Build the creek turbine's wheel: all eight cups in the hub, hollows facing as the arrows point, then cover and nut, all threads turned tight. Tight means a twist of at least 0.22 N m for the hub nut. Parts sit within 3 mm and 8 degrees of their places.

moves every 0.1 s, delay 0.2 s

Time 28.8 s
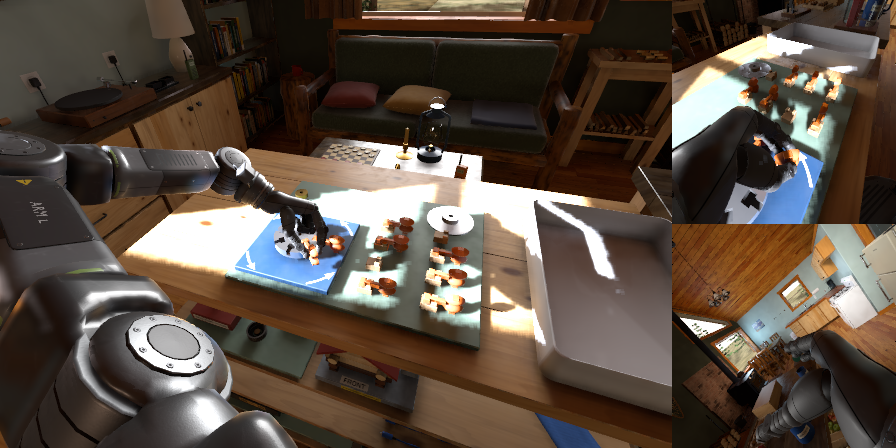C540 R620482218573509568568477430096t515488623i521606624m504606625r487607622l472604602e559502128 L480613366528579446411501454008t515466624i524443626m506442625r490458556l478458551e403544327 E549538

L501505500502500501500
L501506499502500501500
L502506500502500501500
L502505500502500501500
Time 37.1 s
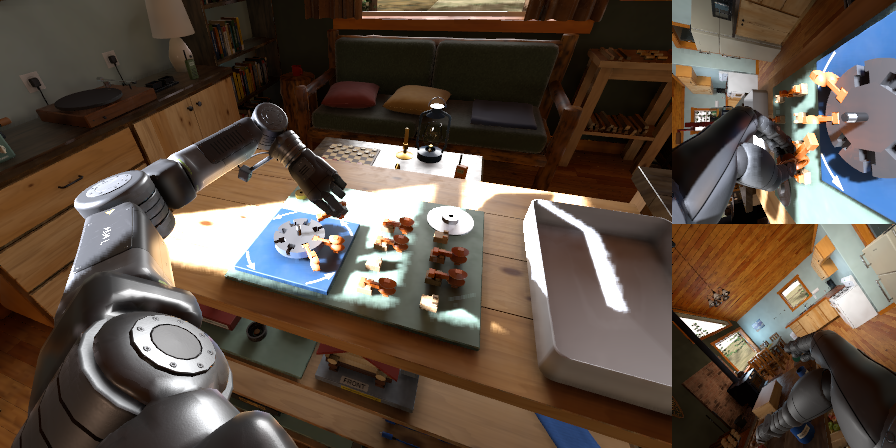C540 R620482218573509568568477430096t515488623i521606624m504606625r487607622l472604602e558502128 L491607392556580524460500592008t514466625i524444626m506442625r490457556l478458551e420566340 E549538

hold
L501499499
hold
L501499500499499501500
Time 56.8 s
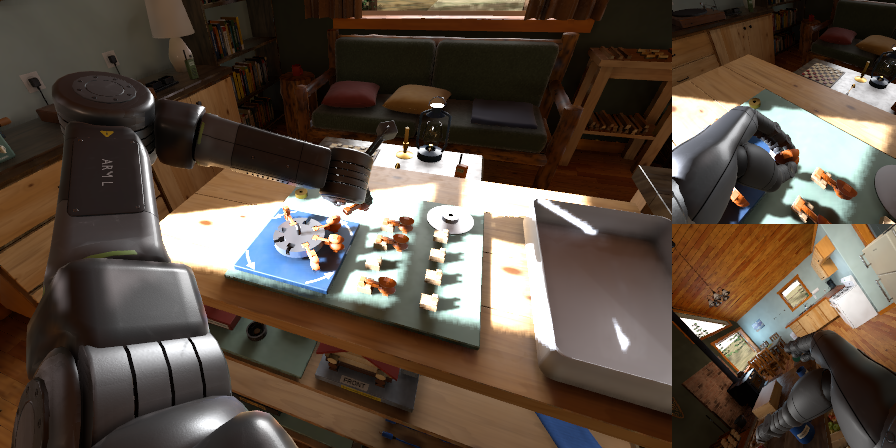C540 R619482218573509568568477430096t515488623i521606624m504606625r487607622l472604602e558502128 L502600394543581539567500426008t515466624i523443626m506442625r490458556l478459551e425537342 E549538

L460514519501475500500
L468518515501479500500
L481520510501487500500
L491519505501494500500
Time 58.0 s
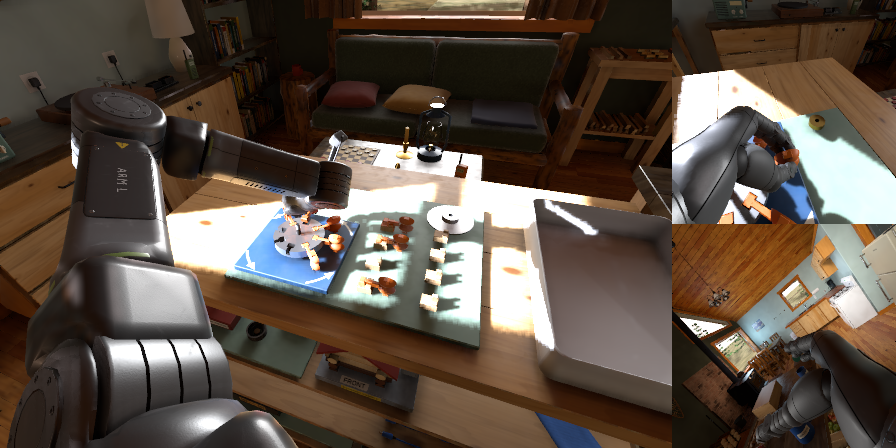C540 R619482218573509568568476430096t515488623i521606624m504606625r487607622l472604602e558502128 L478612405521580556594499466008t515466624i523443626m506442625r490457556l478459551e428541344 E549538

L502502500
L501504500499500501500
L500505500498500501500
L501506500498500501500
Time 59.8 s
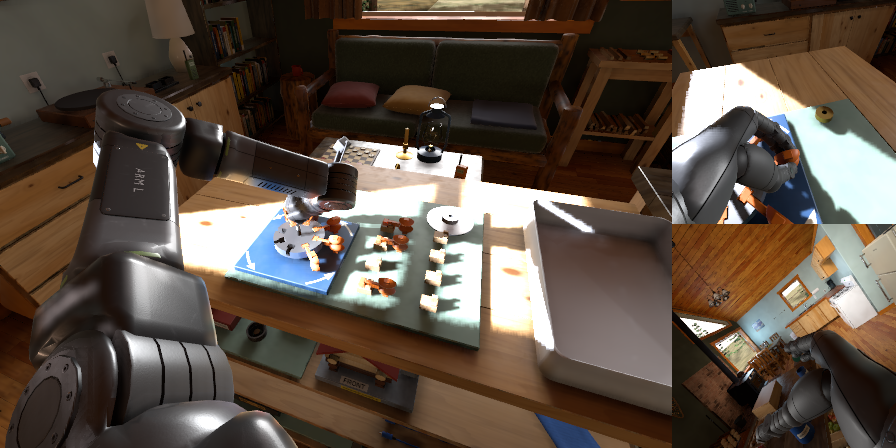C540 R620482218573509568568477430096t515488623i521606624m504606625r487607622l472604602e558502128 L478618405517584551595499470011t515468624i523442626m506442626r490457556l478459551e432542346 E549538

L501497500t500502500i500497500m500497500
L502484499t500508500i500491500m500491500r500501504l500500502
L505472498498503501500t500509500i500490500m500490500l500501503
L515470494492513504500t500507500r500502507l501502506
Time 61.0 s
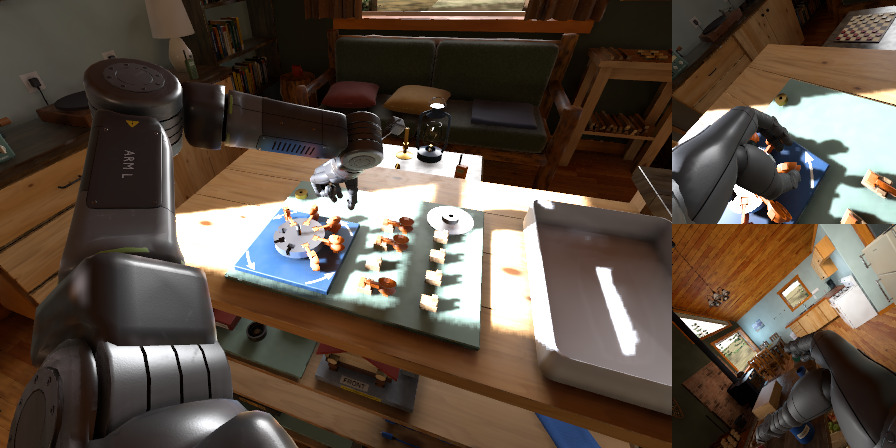C540 R619482218573509568568477430096t515488623i521606624m504606625r487607622l472604602e558502128 L502604393504600502549500413033t515477624i523430626m507429626r490459565l478461558e441530346 E549538

L537502483495531521500
L537505482497531521500
L536507482499531521500
L533510482502529520500e542498497
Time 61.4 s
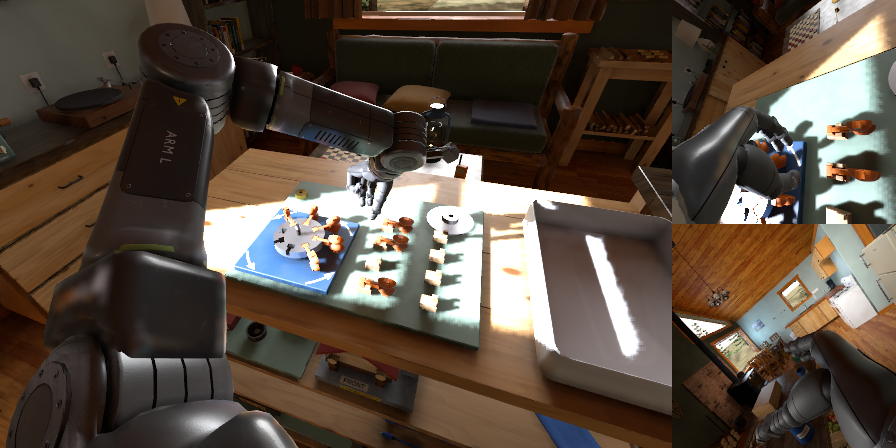C540 R619482218573509568568477430096t515488623i521606624m504606625r487607622l472604602e558502128 L516605385473596499504500400033t515477624i523430626m507429626r490460566l478460559e460524346 E549538

L528515484504527518500
L519519489503518512500
L510519494502509506500
L503512498501504502500
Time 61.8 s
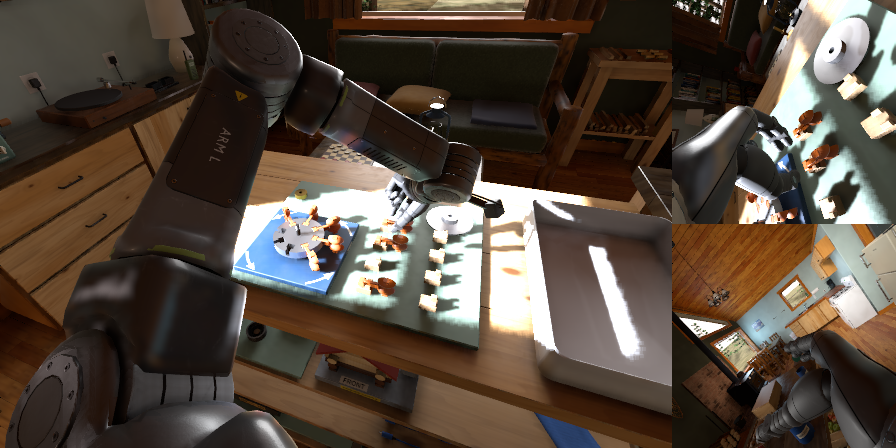C540 R620482218573509568568477430096t515488623i521606624m504606625r487607622l472604602e558502128 L526610380452586516469500405033t515477624i523430626m507429626r490460566l478460559e476524345 E549538

hold
hold
hold
hold
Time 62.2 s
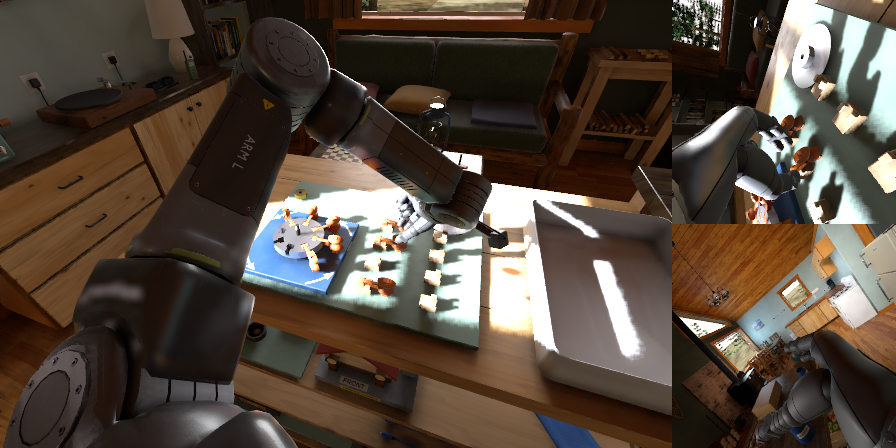C540 R620482218573509568568477430096t515488623i521606624m504606625r487607622l472604602e558502128 L528614379450585519464500407033t515477624i523430626m507429626r490460566l478460559e478526345 E549538

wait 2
L499499501
hold
L499500500
hold
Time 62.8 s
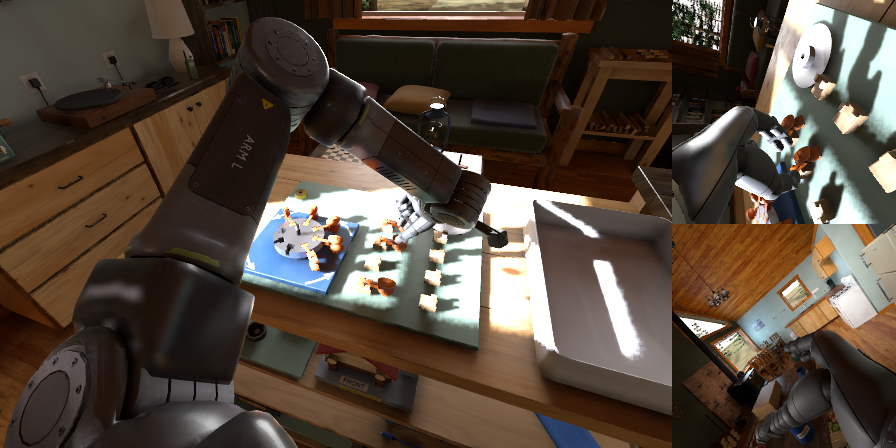C540 R620482218573509568568477430096t515488623i521606624m504606625r487607622l472604602e558502128 L527614379450585519464500407033t515477624i523430626m507429626r490460566l478460559e478526345 E549538

hold
L500508500t500495500i500506500m500506500
L500516500
L500517500t500495500i500507500m500506500
L500513500t500495500i500507500m500506500
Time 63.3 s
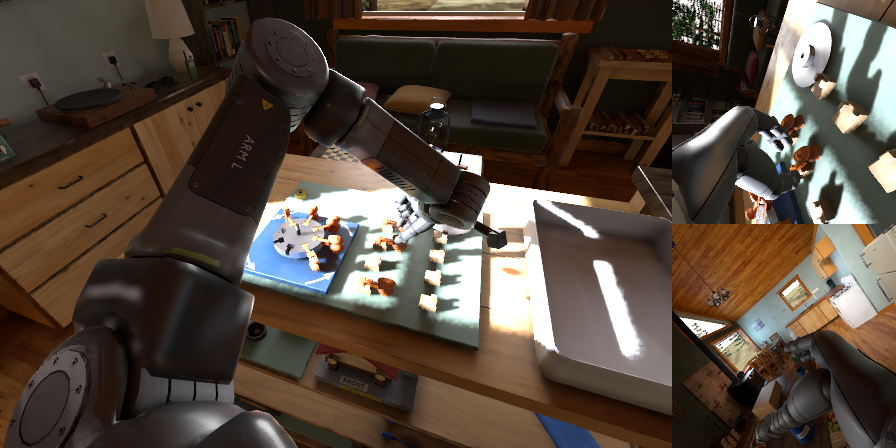C540 R620482218573509568568477430096t515488623i521606624m504606625r487607622l472604602e558502128 L527617379450585519464500407025t515474624i523434626m507433626r490460566l478460559e479528346 E549538

L500507500t500496500i500507500m500506500
Lt500496500i500507500m500506500
Lt500495500i500507499m500506499
Lt500495500i500507499m500506499
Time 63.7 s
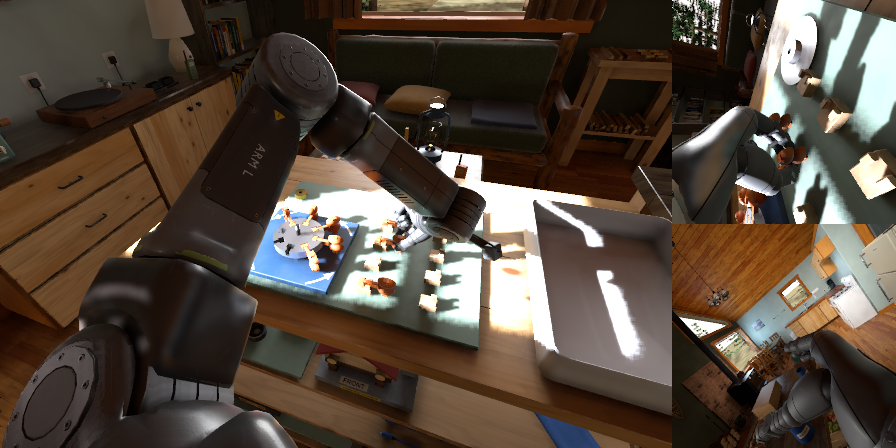C540 R620482218573509568568477430096t515488623i521606624m504606625r487607622l472604602e558502128 L527621379450585519464500407014t515469624i524441626m507439626r490460566l478460559e481529346 E549538

Lt500499499i500502499m500502499
Lt501491497i499504498m499503498
Lt502484494i498507497m499506496r500500497l501500498
Lt502479493i498509497m499508496
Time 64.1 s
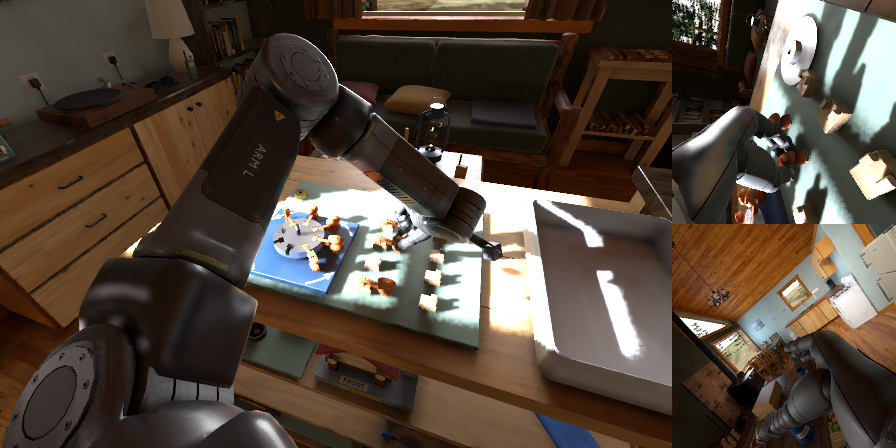C540 R620482218573509568568477430096t515488623i521606624m504606625r487607622l472604602e558502128 L527621379450585519464500407011t515470625i524445626m507443626r490460566l478460559e481530346 E549538

Lr500500497l501499497
L500498500t502482494i498510496m500509496r500500497
L499488500r500500497l500500498
L497476500500503500500r500500497l500500498
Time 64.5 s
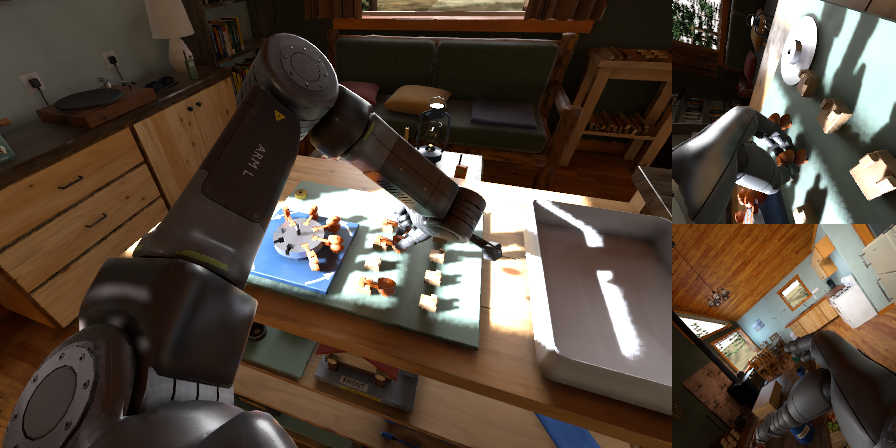C540 R620482218573509568568477430096t515488623i521606624m504606625r487607622l472604602e558502128 L527621379450585519464500407008t515467624i524445626m506443625r490460562l479460556e480529346 E549538

L490468499500515499500
L480465498499526499500r500499497l500499498
L468469497499532499500
L462476496499534499500
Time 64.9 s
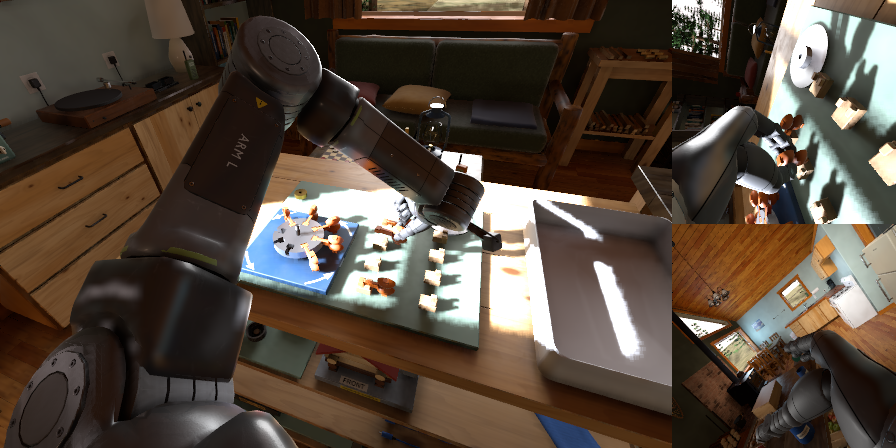C540 R620482218573509568568477430096t515488623i521606624m504606625r487607622l472604602e557502128 L524611379454585526451500413008t515467624i524445625m507443625r490460560l479460555e465522345 E549538

L464486496499530500500r499499498l500499498
L469492497499524500500e425530487
L472494499499521500500
L476495500499518500500r500498499l500500499e439556482
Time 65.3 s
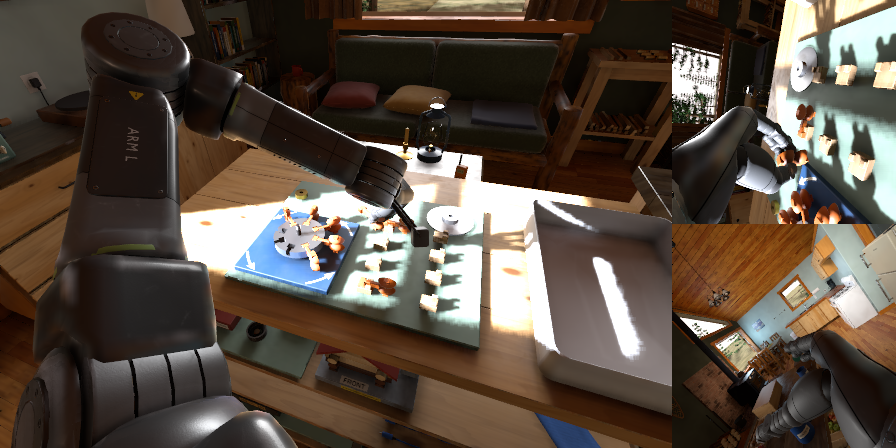C540 R619482218573509568568476430096t515488623i521606624m504606625r487607622l472604602e558502128 L511602378471586542418500443008t515467624i524445625m507443625r490459557l478458552e430527341 E549538

L484498499499514500500e458569485
L491499498500511500500e477585488
L491499499500510501500e489590485
L487500500499510501500t503481493e493572481
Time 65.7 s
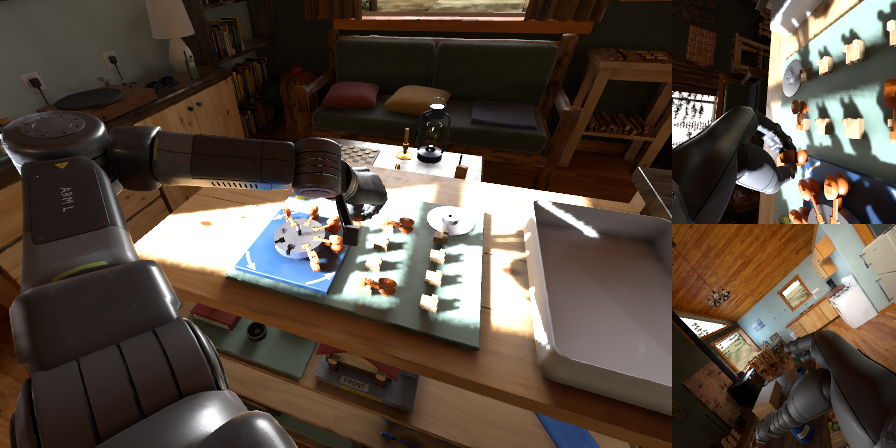C540 R620482218573509568568477430096t515488623i521606624m504606625r487607622l472604602e558502128 L503600378483587547406501465008t515467624i524445625m507443625r490457556l478458551e411557335 E549538

L487499499499510501500e494545482
L486499499500510501500
L480499500500515501500
L468499500499524501500e486526472
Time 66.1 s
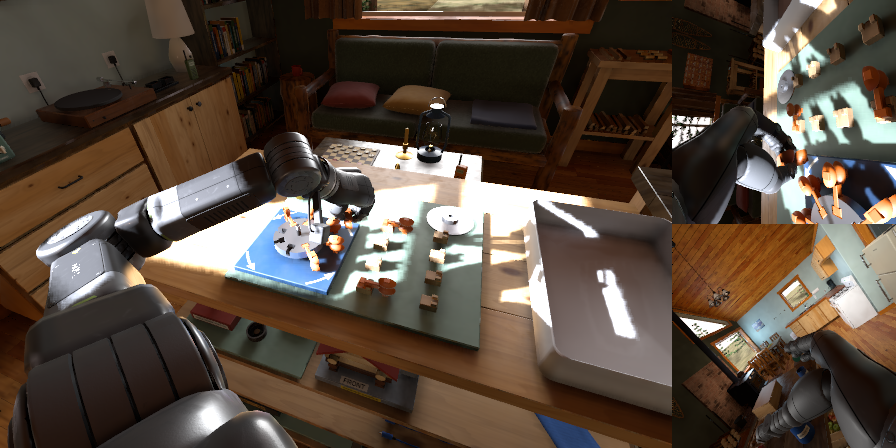C540 R620482218573509568568477430096t515488623i521606624m504606625r487607622l472604602e558502128 L497600377490587548402500479008t515467624i524445626m507443625r490457556l478458551e408580327 E549538

L459500499499531501500
L456500499499534500500
L455501500499536501500
L455502500499536501500
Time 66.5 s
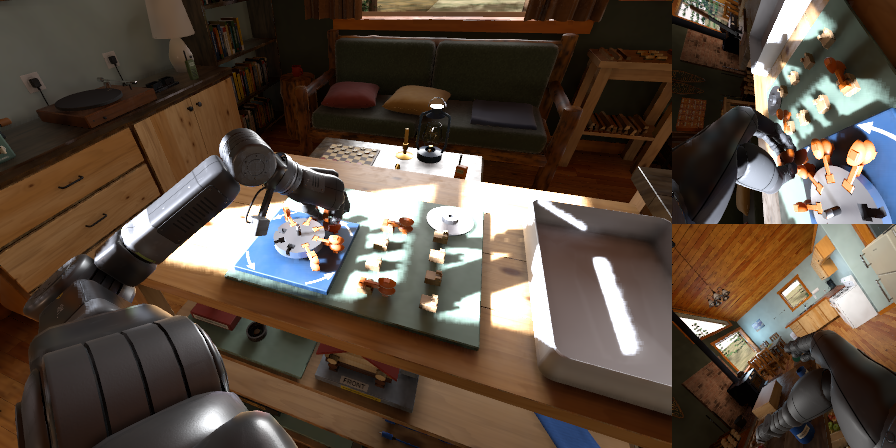C540 R620482218573509568568477430096t515488623i521606624m504606625r487607622l472604602e559502128 L481600377511587547403500523008t515467624i524445626m507443625r490457556l478458551e404591316 E549538

L456504500498536501500
L457506500498536502500
L459509501499535502500e494473512
L464514501499532502500e490463511
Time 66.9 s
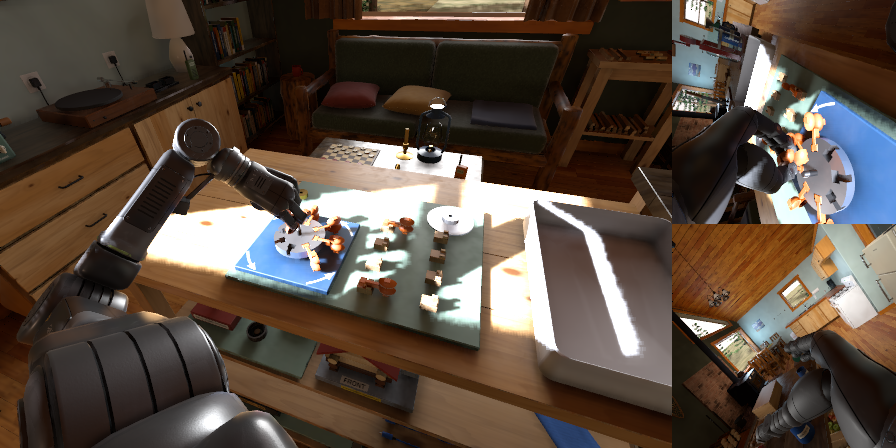C540 R620482218573509568568477430096t515488623i521606624m504606625r487607622l472604602e559502128 L462602376533588534427501569008t515467624i524445626m507443625r490457556l478458551e403589316 E549538

L473518501499525502500e491463509
L485519501500515502500t503482494i497511496e496478506
L493517500500508502500e499491503
L499508500
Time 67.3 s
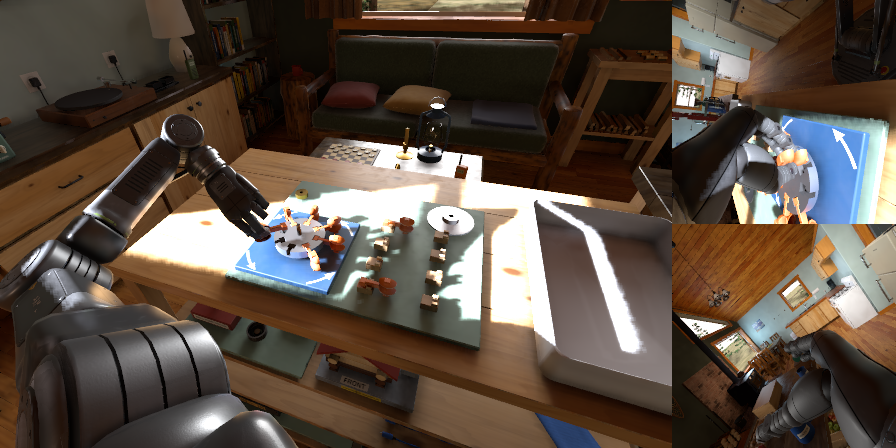C540 R620482218573509568568476430096t515488623i521606624m504606625r487607622l472604602e559502128 L451608376542588520455501589008t515467624i524445626m507443625r490457556l478458551e400576320 E549538

hold
hold
hold
hold
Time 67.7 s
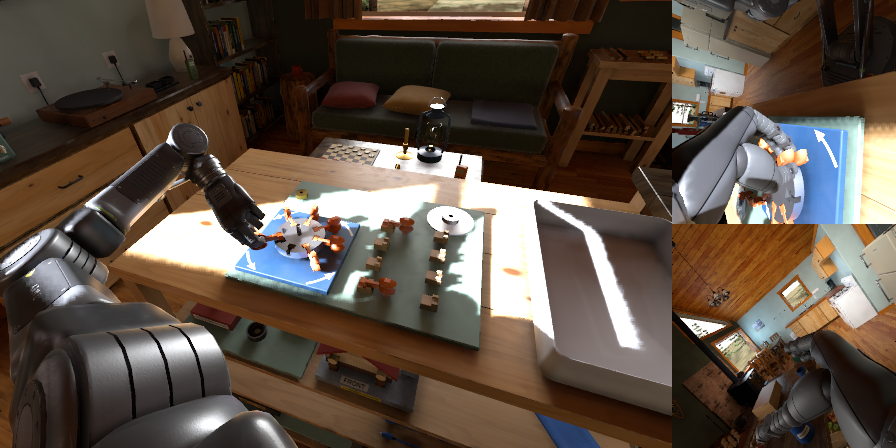C540 R620482218573509568568477430096t515488623i521606624m504606625r487607622l472604602e559502128 L450612376542589519459500591008t515467624i524445626m507443625r490457556l478458551e400576320 E549538

L502499500
L503499500
hold
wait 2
L503501499499496500500
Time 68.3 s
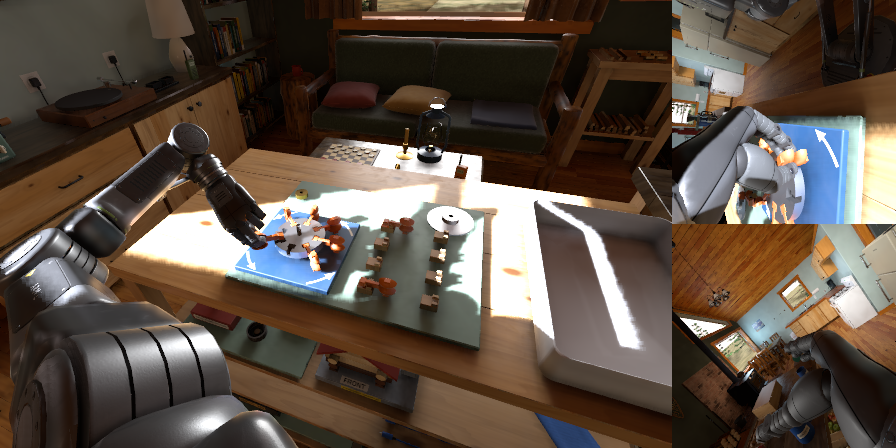C540 R620482218573509568568477430096t515488623i521606624m504606625r487607622l472604602e559502128 L450612376542589519459500591008t515467624i524445626m507443625r490457556l478458551e400576320 E549538

L504502498497493500500
L503502499
L502502500499498500500m499508497
L501504500500499499500
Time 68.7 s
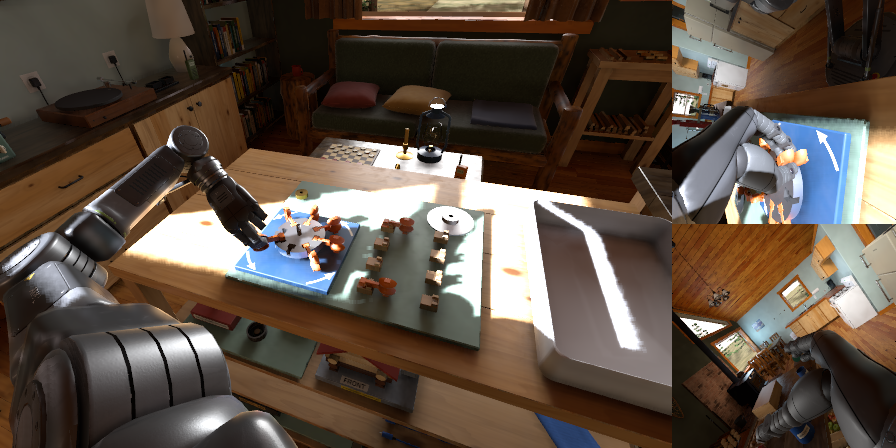C540 R620482218573509568568477430096t515488623i521606624m504606625r487607622l472604602e559502128 L451613375541589519453503588008t515467624i524445626m507443625r490457556l478458551e400577319 E549538

L501506500501500498500
L501506500501500498500
L501506500501500498500
L501506500501500498500
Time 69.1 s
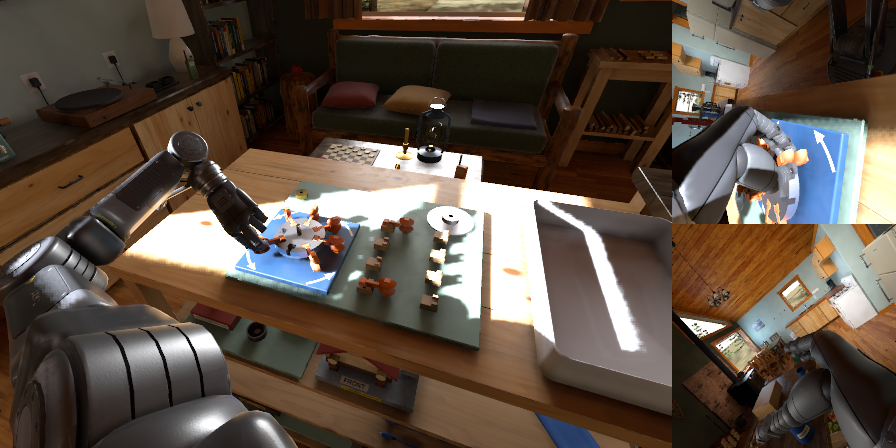C540 R620482218573509568568477430096t515488623i521606624m504606625r487607622l472604602e559502128 L451615375543588520453503588008t515467624i524445626m507443626r490457556l478458551e399579318 E549538

L501505500501500498500
hold
hold
hold
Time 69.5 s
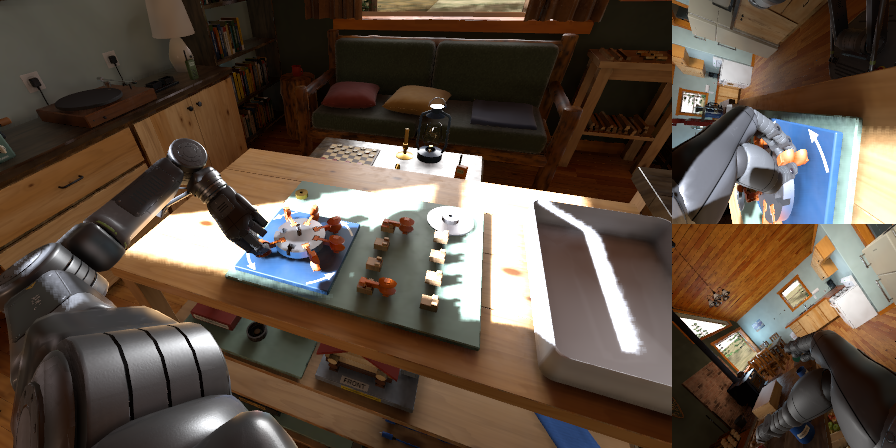C540 R620482218573509568568477430096t515488623i521606624m504606625r487607622l472604602e559502128 L451617375545587521453503588008t515467624i524445626m507443625r490457556l478458551e399580317 E549538

L501500500t501491497i499505498m499504498
Lt499500500i500501500m500501500
Lt500501500i500499500m500499500
Lt500501500i500498500m500498500
Lt501501500i500497500m500497500
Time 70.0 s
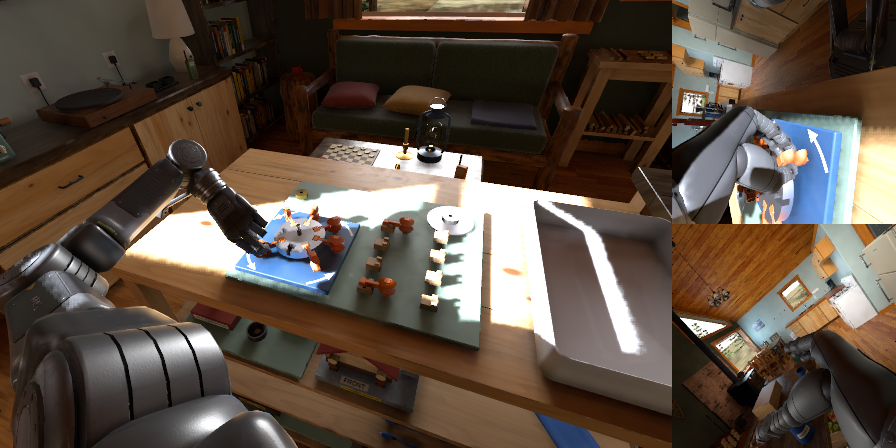C540 R620482218573509568568477430096t515488623i521606624m504606625r487607622l472604602e559502128 L451617375545587521453503588011t515469624i524444626m507443626r490457556l478458551e399580317 E549538

L502497500t500502500i500497500m500497500
L503485499t500508500i500489500m500491500r500501504l501502502
L507472497500502500500t500509500i500488500m500489500l500501503e499493502
L523470492501508500500t500506500r500502507l501502506e502488508
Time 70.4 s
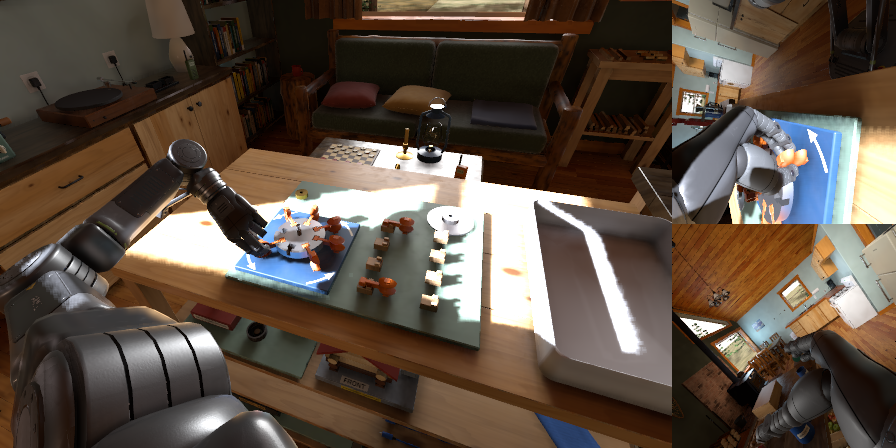C540 R620482218573509568568476430096t515488623i521606624m504606625r487607622l472604602e559502128 L451615375545587521453503588018t515471624i524439626m507438626r490457556l478459551e399580317 E549538

L539475486501514500500t500502500e506485514
L549484482501518499500i500499499r500500503l500500503e509480519
L553490481501520499500r500500502l500500502
L554495481501520499500r500500502l500500502
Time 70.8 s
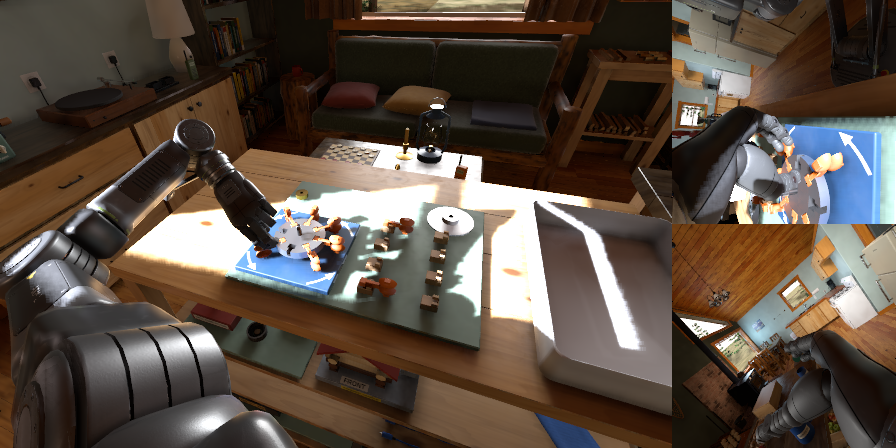C540 R620482218573509568568477430096t515488623i521606624m504606625r487607622l472604602e559502128 L465605370548586514470502595033t515477624i524430626m507429626r490459563l479460557e402573323 E549538

L554497480501520499500l501501502
L553499480500520499500
L553501481500520498500r500501501
L553504481501519498500e549451528
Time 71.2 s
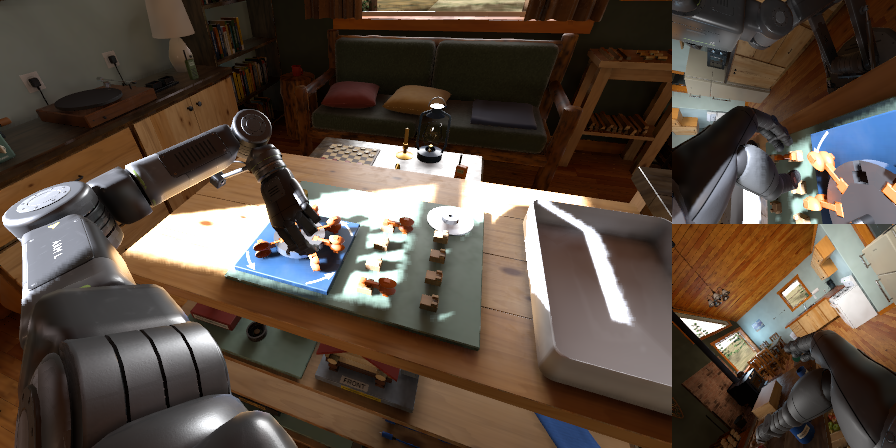C540 R620482218573509568568477430096t515488623i521606624m504606625r487607622l472604602e558502128 L487604360551586499499501600033t515477624i524430625m507429626r490459565l479461559e411555335 E549538

L552507481501519498500e555463524
L546511483500517498500e554477520
L538515487500514498500
L524518492500509499500
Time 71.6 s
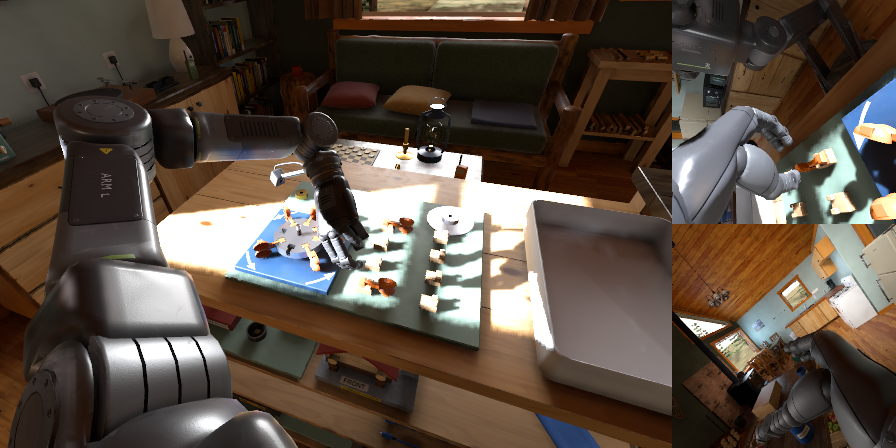C540 R619482218573509568568477430096t515488623i521606624m504606625r487607622l472604602e558502128 L508607352550585486526500596033t515477624i524430625m507429626r490460566l479461559e433537345 E549538

L512518496500505499500
L504511499
L501504500
hold
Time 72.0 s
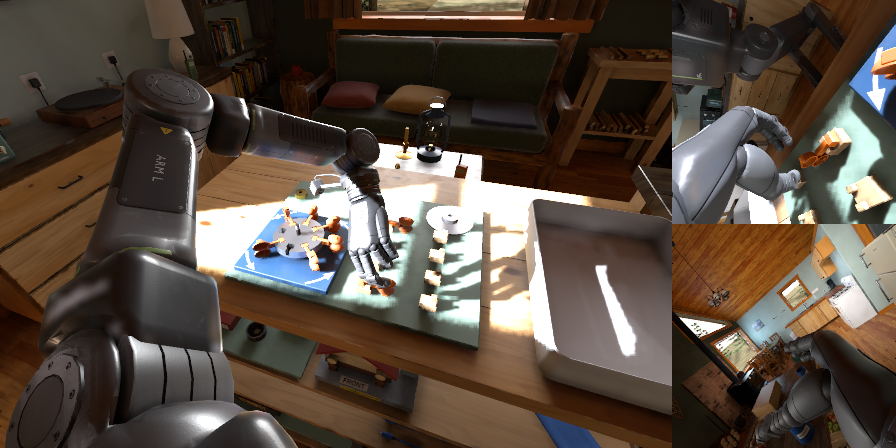C540 R619482218573509568568477430096t515488623i521606624m504606625r487607622l472604602e558502128 L514613349550585481535500594033t515477624i524430625m507429626r490460566l479461559e443537348 E549538

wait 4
L500500500
hold
hold
hold
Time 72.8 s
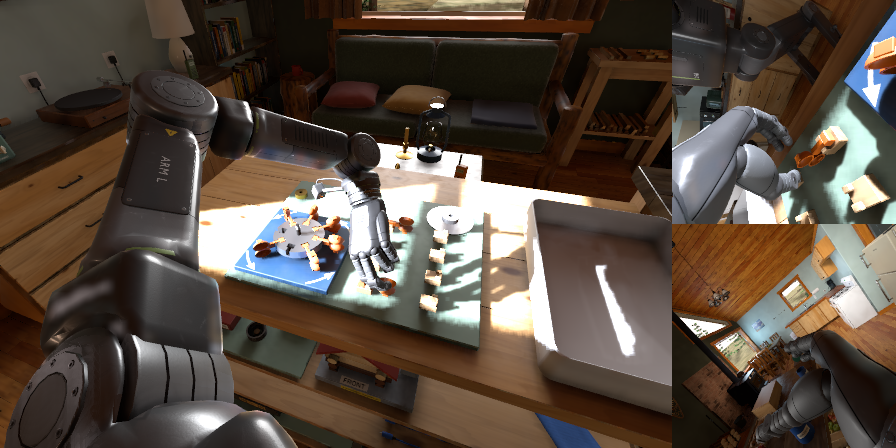C540 R619482218573509568568477430096t515488623i521606624m504606625r487607622l472604602e558502128 L515614349550585481535500594033t515477624i524430625m507429626r490460566l479461559e443538348 E549538

L501507500t500495500i500504500m499506499
L501515500
L501516500t500495500
L500513500t500496500i500504500m500505500
L500507500t500496500i500504500
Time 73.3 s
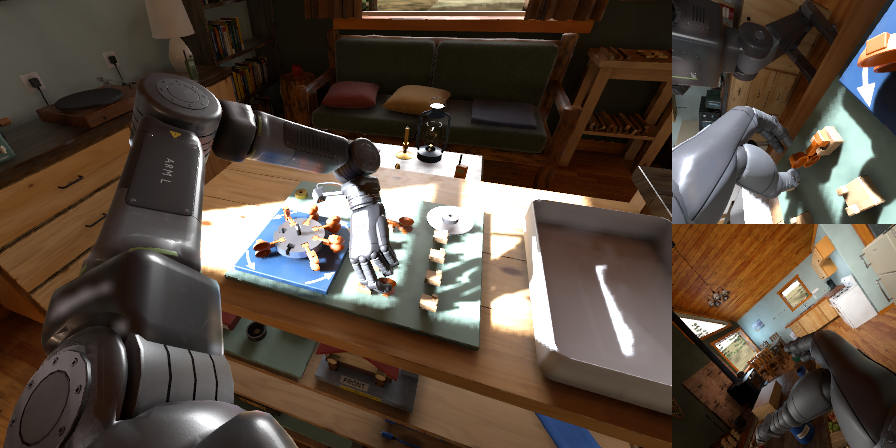C540 R619482218573509568568477430096t515488623i521606624m504606625r487607622l472604602e558502128 L515618349550585481535500594025t515473624i524433625m506434625r490460566l479461559e444539349 E549538

Lt500496500m500504500
Lt500496500i500504500m500505500
Lt500496500i500504500
Lt500496500i500504500m500504500
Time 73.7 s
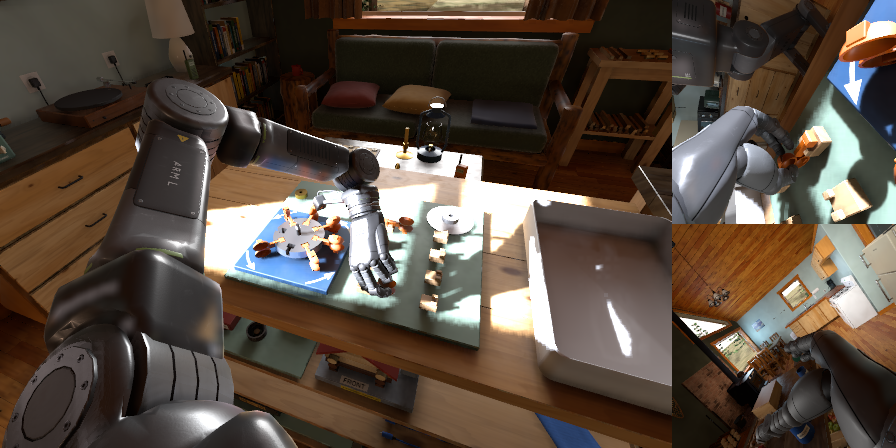C540 R619482218573509568568477430096t515488623i521606624m504606625r487607622l472604602e558502128 L515621349550585481535500594016t515469624i524437625m506438625r490460566l479461559e445540349 E549538

Lt499500500i500504500m501500500
Li500504500
Lt500497499i499500500m500501499
Lt501489497i499502499m499505498r500500499l500500499
